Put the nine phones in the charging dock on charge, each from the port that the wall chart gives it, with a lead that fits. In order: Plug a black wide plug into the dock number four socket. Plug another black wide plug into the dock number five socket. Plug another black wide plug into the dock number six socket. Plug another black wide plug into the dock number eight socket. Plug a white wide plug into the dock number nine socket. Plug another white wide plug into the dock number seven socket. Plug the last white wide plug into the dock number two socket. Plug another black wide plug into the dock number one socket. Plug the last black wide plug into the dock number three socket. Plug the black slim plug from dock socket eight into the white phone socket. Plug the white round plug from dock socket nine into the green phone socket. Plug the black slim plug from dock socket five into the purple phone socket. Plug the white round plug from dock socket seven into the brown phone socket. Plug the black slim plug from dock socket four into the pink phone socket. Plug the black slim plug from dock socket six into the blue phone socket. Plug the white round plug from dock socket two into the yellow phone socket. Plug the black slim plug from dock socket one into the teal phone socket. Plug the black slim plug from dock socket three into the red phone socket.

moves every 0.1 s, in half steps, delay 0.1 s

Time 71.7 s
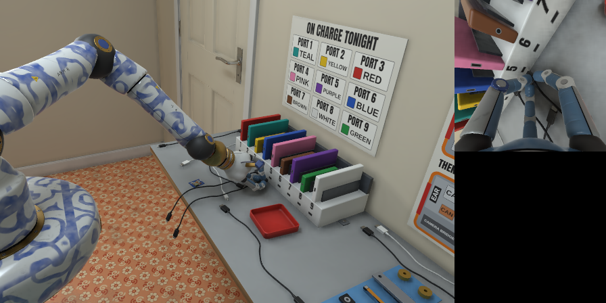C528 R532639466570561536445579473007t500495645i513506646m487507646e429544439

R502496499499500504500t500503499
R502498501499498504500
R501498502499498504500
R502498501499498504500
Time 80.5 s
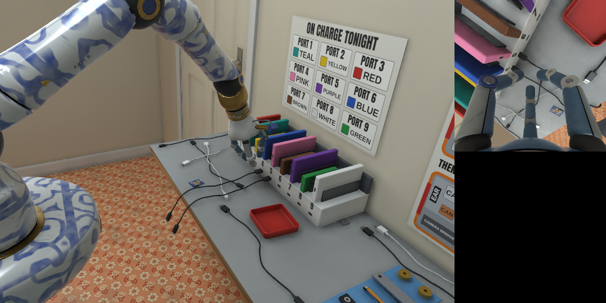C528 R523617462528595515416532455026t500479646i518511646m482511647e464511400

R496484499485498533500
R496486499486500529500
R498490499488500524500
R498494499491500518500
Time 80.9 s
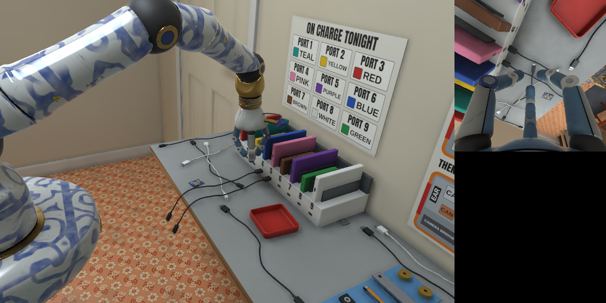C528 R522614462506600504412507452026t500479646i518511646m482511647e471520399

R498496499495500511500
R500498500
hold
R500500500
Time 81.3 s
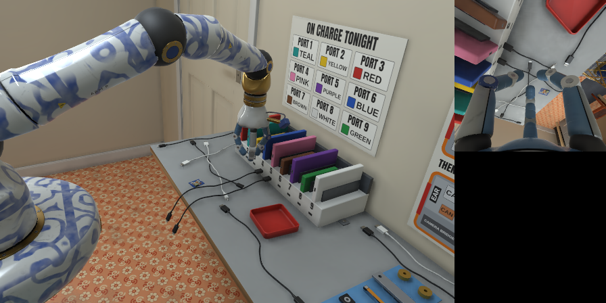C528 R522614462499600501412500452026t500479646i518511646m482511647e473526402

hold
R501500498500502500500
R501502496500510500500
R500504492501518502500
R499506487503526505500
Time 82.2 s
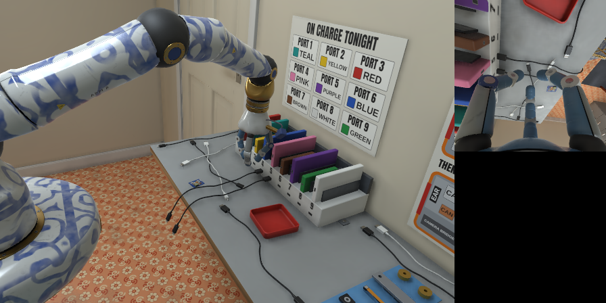C528 R522616458494600504401495484026t500479646i518511646m482511647e475526399

R497516472500572515500e518504472
R497516470497578518500e518508470
R499516467497584520500e519508468
R495516465494590521500e517506465
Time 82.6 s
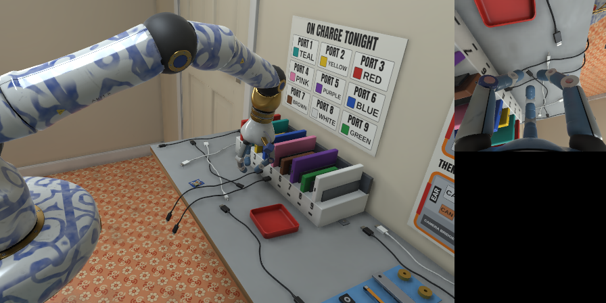C528 R521619452486599508408484537026t500479646i518511646m482511647e478527393

R493516465493594525500e517506459
R495514465491598527500e519508460
R495514465488602530500e518508457
R492510467487604532500e518508455
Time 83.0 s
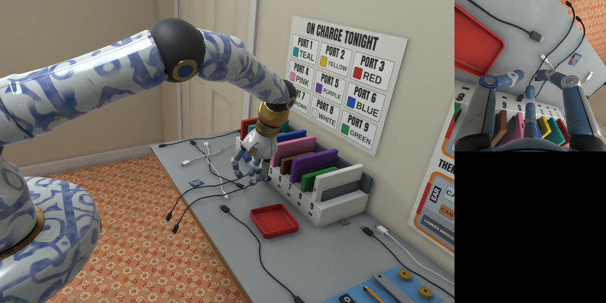C528 R520623445476596515458476588026t500479646i518511646m482511647e482528385

R493508465484606535500e515506452
R491508464482606539500e515508452
R492506467481604540500e513508452
R491504471479600542500e510510453
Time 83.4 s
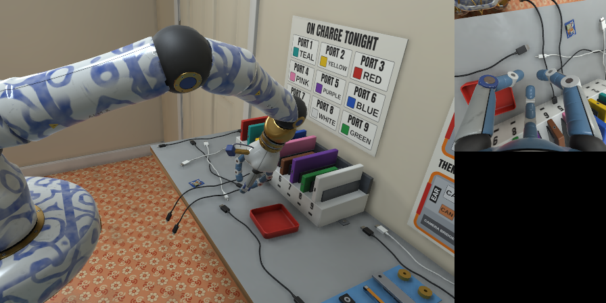C528 R518624438467591526537487592026t500479646i518511646m482511647e485529375

R491502473478598544500e508508453
R493500473478596544500e506506452
R494496476478590544500e505506452
R494496476479584546500e504508455
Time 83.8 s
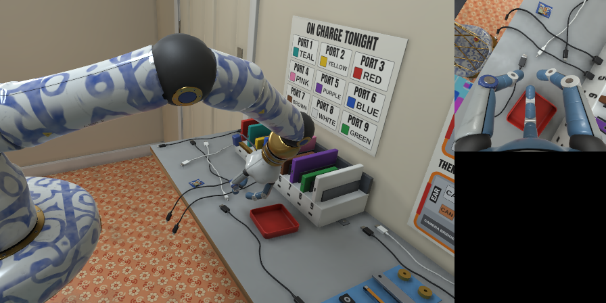C528 R516624433462585537587520544026t500479646i518511646m482511647e487530365

R494494478479580546500e503506457
R495494480480574544500e502506461
R494494482481566542500e500506463
R496494484483560539500e500506467
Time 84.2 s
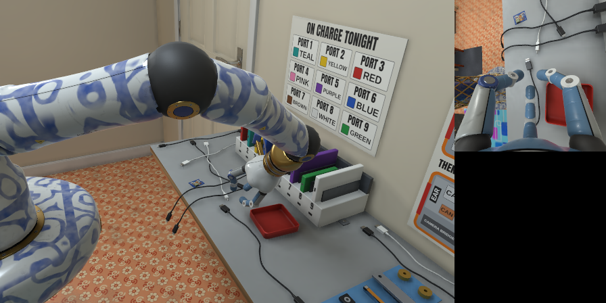C528 R515623429459578547584552488026t500479646i518511646m482511647e488531356

R496494484484554535500e500504469
R497494487487546532500e499504473
R498494491490538528500e499504479
R500494494492530523500e498502483
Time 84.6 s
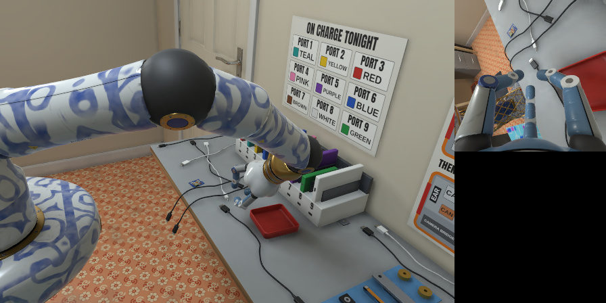C528 R514622426458573554558567454026t500479646i518511646m482511647e488532350

R500496494493522517500
R499498496495514511500
R499498498
R498498499499502502500e500502494
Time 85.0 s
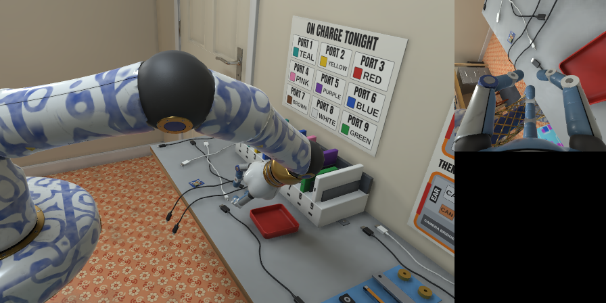C528 R514621425458571557542571443026t500479646i518511646m482511647e487532347

Re502506494
hold
hold
R497518505
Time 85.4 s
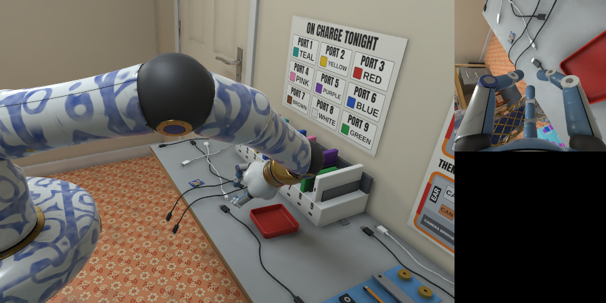C528 R514621425458571557542571443026t500479646i518511646m482511647e487532346

R493536513502500501500
R490542516
R490538516
R492524508
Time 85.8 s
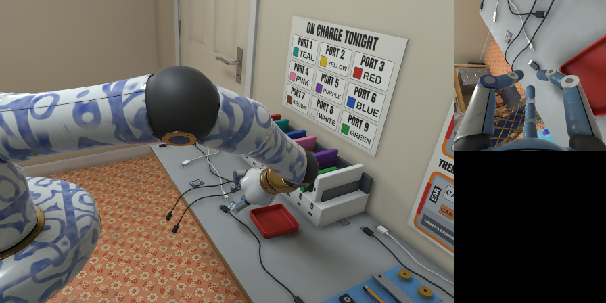C528 R513628428458570558541571444026t500479646i518511646m482511647e489536348

hold
hold
hold
hold
R494504507500498500500
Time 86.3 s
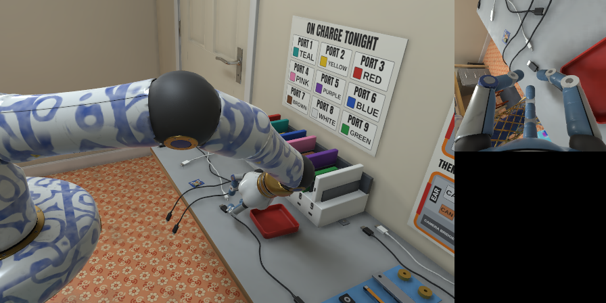C528 R512630428458570558541571444026t500479646i518511646m482511647e489538348

R490512516500494500500
R483520525500490500500
R480526530500486500500
R480526530500486500500
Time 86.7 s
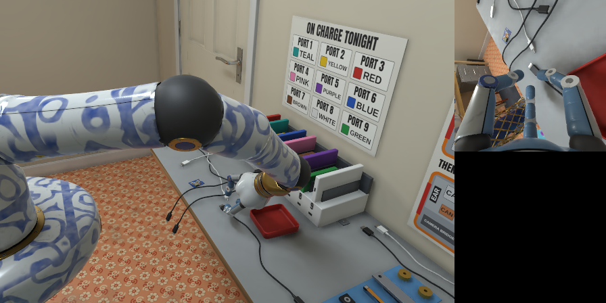C528 R509633432455570555544571446026t500479646i518511646m482511647e490540351

R483524525500490500500
R488522515500494500500
R494520507500496500500
R498518501
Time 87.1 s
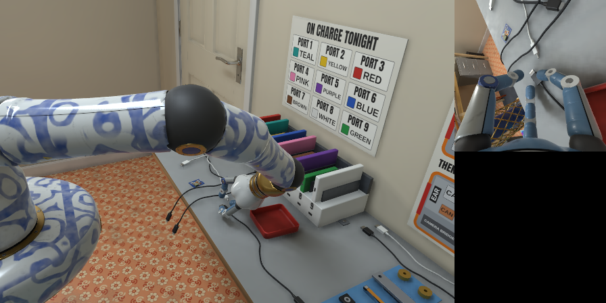C528 R506638436451570552548572449026t500479646i518511646m482511647e491545357

R500516500
R500510500
hold
hold
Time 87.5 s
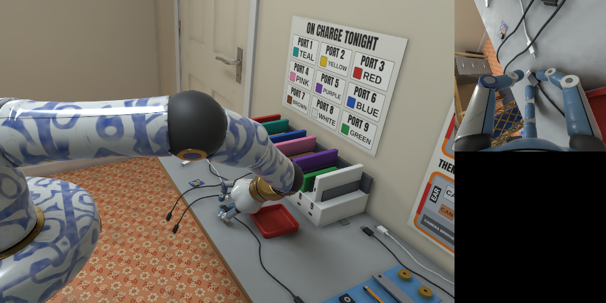C528 R506640436451570552548572449025t500479646i518509646m482509646e491547358

Rt500503500i498500501m502500500
Rt500505500i497499501m504499500
Ri496499500
Rt500505500i496499500m504499500
Rt500505500i499501500m502500500
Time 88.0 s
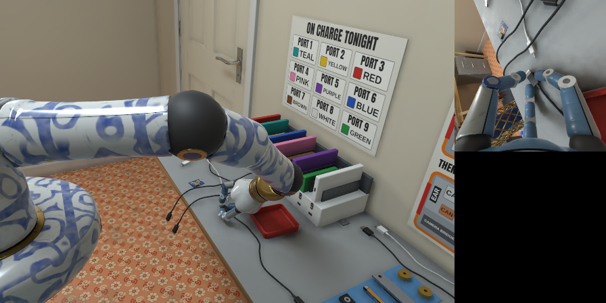C528 R506641436451570552548572449018t500484646i516508646m485508646e491547358

Rt500505500i500501500m500501500
Rt500505500
Rt500505500
Rt500505500
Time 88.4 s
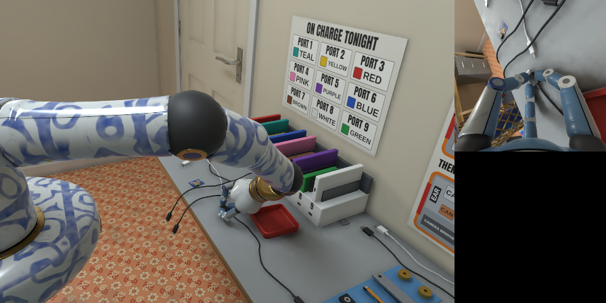C528 R506641436451570552548572449014t500490647i516508647m485508646e491547358

Rt500505500
Rt500501498i496499498m504498498
Rt500503497i492496496m508496496
Rt500503497i490496496m509495496
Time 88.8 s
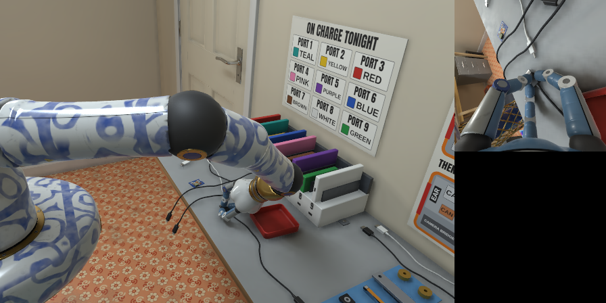C528 R506641436451570552548572449010t500495645i515508646m486507646e491547358

hold
hold
hold
R500500500i492498496
Rm509499496
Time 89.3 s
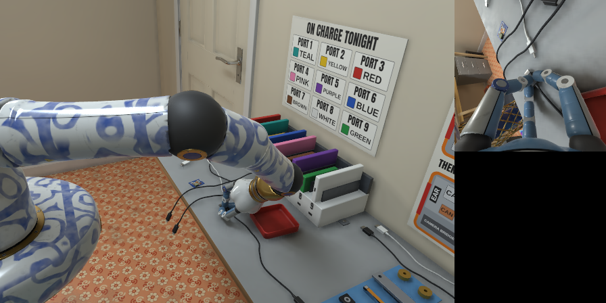C528 R506641436451570552548572449006t500497644i514506646m486505646e491547358

R500502500
hold
R500502500
R500502500
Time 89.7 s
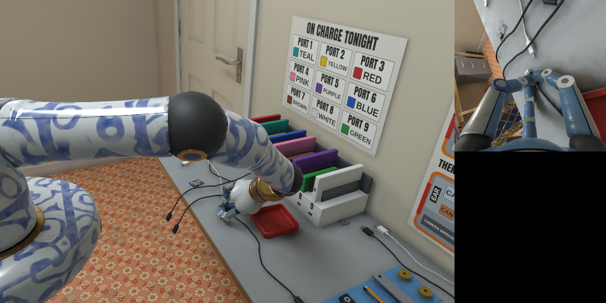C528 R506641436451570552548572449006t500497644i514505645m486505645e491548358

R500504500
hold
hold
Ri491500497
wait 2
R498496499
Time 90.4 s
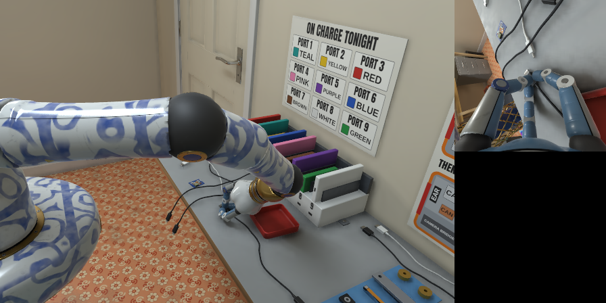C528 R506641436451570552548572449006t500497644i514505645m486505645e491548358

R498490499
R500482500
R500476500
R500470500e498484491
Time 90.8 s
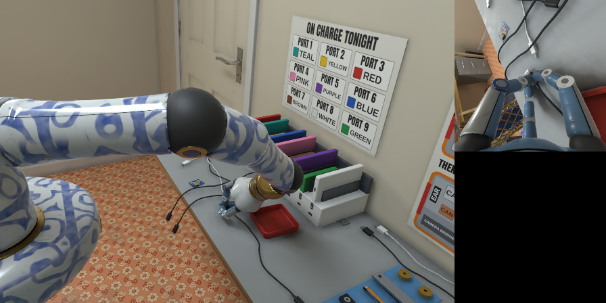C528 R506640436451570552548572449006t500497644i514505646m486505645e491546358

R500468500
R500468500
R499470502
R500480500
